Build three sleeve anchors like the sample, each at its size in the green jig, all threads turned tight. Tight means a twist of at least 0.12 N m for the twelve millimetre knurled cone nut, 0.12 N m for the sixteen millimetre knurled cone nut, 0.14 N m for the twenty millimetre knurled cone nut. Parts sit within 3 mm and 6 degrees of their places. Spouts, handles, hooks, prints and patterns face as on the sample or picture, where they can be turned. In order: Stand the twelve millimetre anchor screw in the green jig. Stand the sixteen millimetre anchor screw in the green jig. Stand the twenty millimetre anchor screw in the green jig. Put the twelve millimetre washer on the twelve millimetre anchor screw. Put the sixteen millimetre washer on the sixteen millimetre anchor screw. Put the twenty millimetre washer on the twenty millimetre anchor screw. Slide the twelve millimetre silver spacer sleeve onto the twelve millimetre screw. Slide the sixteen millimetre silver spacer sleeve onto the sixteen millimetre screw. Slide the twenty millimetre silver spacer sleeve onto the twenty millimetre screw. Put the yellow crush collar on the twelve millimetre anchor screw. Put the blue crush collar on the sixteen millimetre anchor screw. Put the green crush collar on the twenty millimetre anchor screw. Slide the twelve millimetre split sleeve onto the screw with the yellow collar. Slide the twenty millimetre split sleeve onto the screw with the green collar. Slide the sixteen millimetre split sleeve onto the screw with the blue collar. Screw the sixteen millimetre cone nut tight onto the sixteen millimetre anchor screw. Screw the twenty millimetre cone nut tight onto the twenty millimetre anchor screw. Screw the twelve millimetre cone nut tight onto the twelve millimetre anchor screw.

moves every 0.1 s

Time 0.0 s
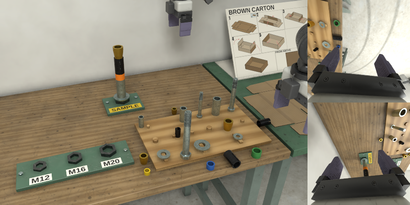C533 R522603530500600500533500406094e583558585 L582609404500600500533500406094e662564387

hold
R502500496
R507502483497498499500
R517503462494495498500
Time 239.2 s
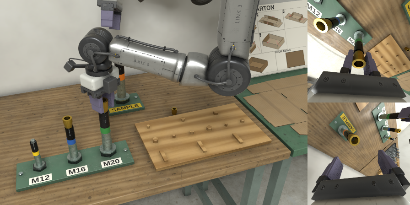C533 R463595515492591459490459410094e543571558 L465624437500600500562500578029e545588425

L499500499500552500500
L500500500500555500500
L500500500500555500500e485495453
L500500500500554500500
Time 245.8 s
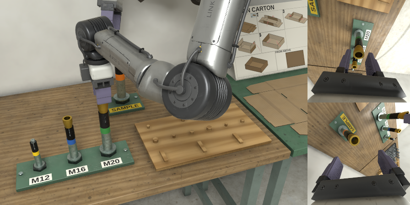C533 R463595515492591459490459410094e543571558 L465615437500600500533500406040e521576377

L522494522500500500493
L529509530
L531520531500499500500
L531525531
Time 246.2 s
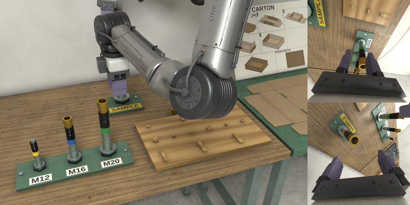C533 R463595515492591459490459410094e543571558 L476617448500600500534500406040e526580384

L531526531501498500500
L531526532
L531526532500499500500
L531526531500499500500
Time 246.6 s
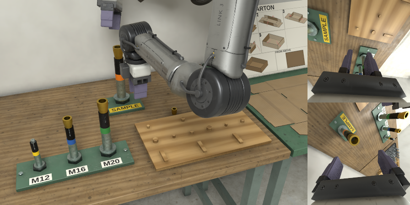C533 R463595515492591459490459410094e543571558 L490628462500600500536500407033e534584394

L531525531500498500500
L531525531500498500500e516506523
L531526532500498500500e514505523
L530526531
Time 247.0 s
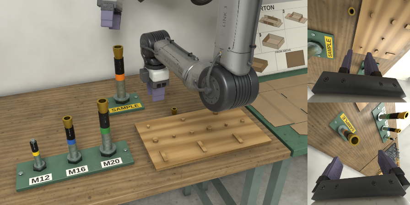C533 R463595515492591459490459410094e543572558 L503640476500600499539500408033e542587404

L531525531501499500500
L530525530501499500500
L528525528500499500500
L518522519500499500500
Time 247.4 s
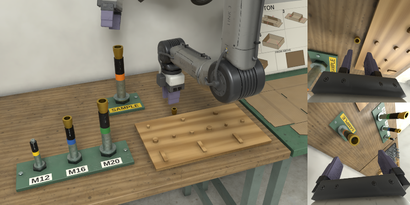C533 R463595515492591459490459410094e543571558 L516651489500600500540500409033e548588416

L509517509
L502510502
L501504501
L500501501
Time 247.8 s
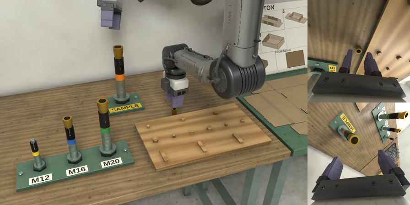C533 R463595515492591459490459410094e543571558 L518656491500600500541500409033e549588419

hold
hold
L500508500
L500516500
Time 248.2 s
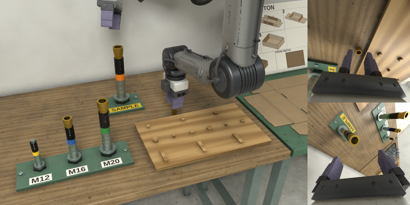C533 R463595515492591459490459410094e543572558 L518658492500600500541500409033e549588419

L500519500
L500517500
L500510500
hold
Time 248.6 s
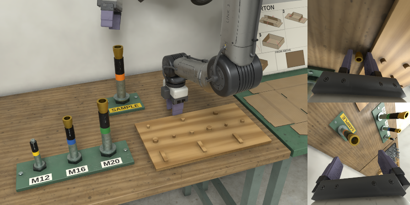C533 R463595515492591459490459410094e543572558 L518664492500600500541500409033e548588421

hold
L500500500500500500477
hold
hold
hold
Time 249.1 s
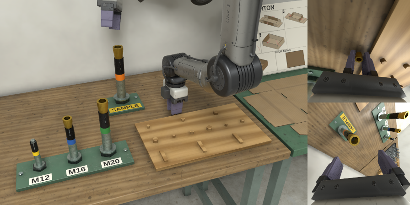C533 R463595515492591459490459410094e543572558 L518664492500600500541500409019e548588422

hold
hold
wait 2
L497490499e497500494
L492480496500499500500
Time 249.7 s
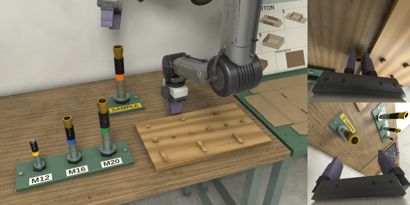C533 R463595515492591459490459410094e543572558 L518663492500600500541500409018e548588421

L476478489500495500500
L462482482500491500500
L454485479500486500500
L453487478500482500500
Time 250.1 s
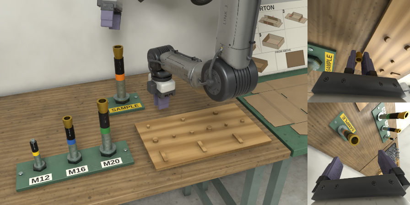C533 R463595515492591459490459410094e543572558 L506655486500600500550500413018e543588416

L454488479500481500500e483499495
L454488479499481500500
L453488479499481500500
L454488479500481500500
